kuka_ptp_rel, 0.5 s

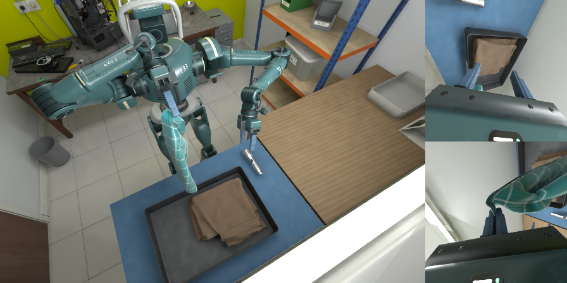R joints 131 29 -78 118 79 -100 -4, 414 -70 581, 84 -1 -54, -54 0 -84, 3. L joints 90 61 -85 124 73 -67 -28, 471 177 296, 48 -27 -83, 87 0 50, 66. Torso joints 471. Base. Camera 822 -127 1021, -50 21 -84, 44 89 -4

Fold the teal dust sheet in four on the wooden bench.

R: PTP_REL {A1 0.27, A2 -0.45, A3 -0.06, A4 -0.13, A5 0.23, A6 -0.06, A7 0.36}
R: GRIP(2.0)
L: PTP_REL {A1 -0.10, A2 0.12, A3 -0.07, A4 -0.05, A5 -0.13, A6 0.25, A7 -0.37}
